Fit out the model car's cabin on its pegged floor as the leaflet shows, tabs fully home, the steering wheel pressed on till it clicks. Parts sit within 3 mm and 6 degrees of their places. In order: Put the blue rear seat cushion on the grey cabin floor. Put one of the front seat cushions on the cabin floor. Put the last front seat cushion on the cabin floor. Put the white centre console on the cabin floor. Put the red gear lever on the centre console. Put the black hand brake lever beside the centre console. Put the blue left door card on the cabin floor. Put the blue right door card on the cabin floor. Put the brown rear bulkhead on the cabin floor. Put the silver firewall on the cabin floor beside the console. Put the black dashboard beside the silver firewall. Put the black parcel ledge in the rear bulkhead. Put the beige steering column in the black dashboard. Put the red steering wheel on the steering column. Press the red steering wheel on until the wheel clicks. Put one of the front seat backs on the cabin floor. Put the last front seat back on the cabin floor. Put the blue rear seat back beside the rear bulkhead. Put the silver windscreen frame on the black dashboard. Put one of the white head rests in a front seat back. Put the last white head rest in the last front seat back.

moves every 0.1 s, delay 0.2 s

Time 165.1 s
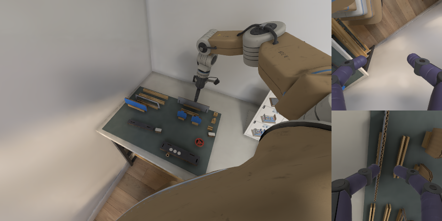C552 R549637383497600492463492407020t500482646i500518647e572544343 L419538230500600500412500452060t500539646i500462646e412477173 E469552

R501506500
R501500499501500500500
hold
hold
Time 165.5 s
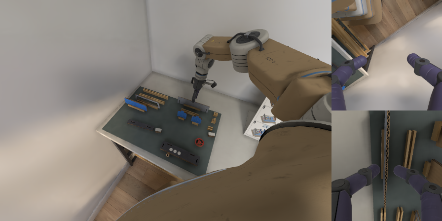C552 R549642385497600493456493411020t500482646i500518647e565549343 L420538230500600500412500452060t500539646i500462646e412477173 E469552

hold
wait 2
R499498499
hold
hold
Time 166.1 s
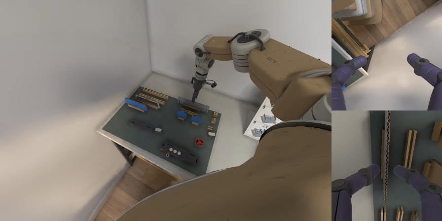C552 R549642385497600494456493411020t500482646i500518647e566549343 L420538230500600500412500452060t500539646i500462646e412477173 E469552

hold
R500507498
R500514498499500500500
R500514498
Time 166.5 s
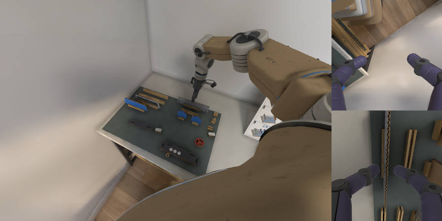C552 R548642385497600494456493411020t500482646i500518647e565549343 L420538230500600500412500452060t500539646i500462646e412477173 E469552

R499511498
hold
R500500498
hold
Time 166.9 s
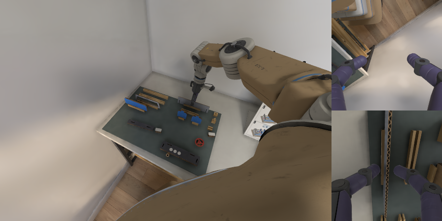C552 R548649385497600492456492411020t500482646i500518647e560554341 L420538230500600500412500452060t500539646i500462646e412477173 E469552

hold
Rt500506500i500495500
hold
Rt500506500i500495500
Rt500506500i500495500
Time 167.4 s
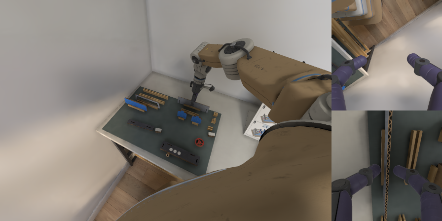C552 R548649385497600493456492411015t500485647i500516647e560554341 L420538230500600500412500452060t500539646i500462646e412477173 E469552

Rt500506500i500495500
Rt500506500i500495500
R501497498i500494500
R501490498t500503498i500496498
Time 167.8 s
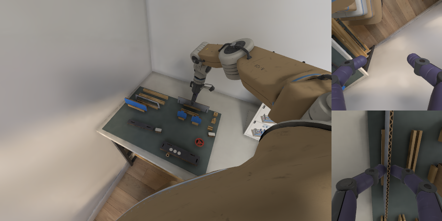C552 R548649385497600493456492411002t500492647i500511647e560554341 L420538230500600500412500452060t500539646i500462646e412477173 E469552

R500480498t500506496i500491495
R501469497t500507496i500490495
R501463497t500508497
R500463497t500507497i500490496
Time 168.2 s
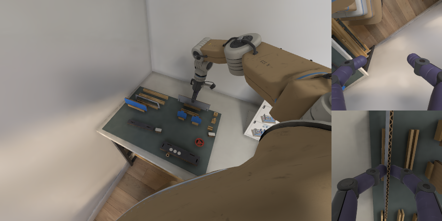C552 R548643385497600493456492411000t500493646i500509646e562551342 L420538230500600500412500452060t500539646i500462646e412477173 E469552

R500469497
R500478498e501484500
R500486498e499487500
R500492498e498494501
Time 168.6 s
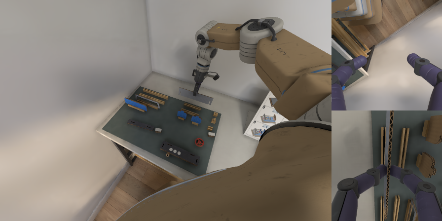C552 R548629385497600493456492411000t500494646i500509647e569542343 L419538230500600500412500452060t500539646i500462646e412477173 E469552

Re497499500 Le497498501
hold
R500498498
hold
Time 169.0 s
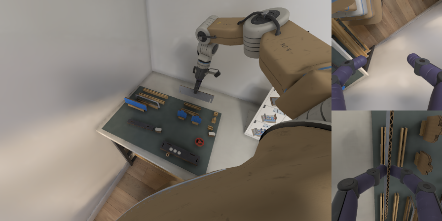C552 R548626385497600493456492411000t500494646i500509647e569538343 L420537230500600500412500452060t500539646i500462646e413477173 E469552

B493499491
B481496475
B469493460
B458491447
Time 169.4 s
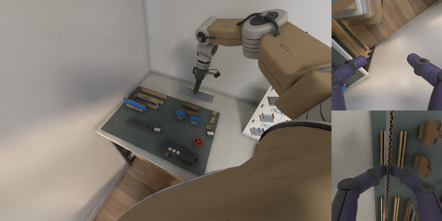C552 R549627385497600492456492411000t500494646i500509647e569538343 L420538230500600500412500452060t500539646i500462646e414477171 E469552

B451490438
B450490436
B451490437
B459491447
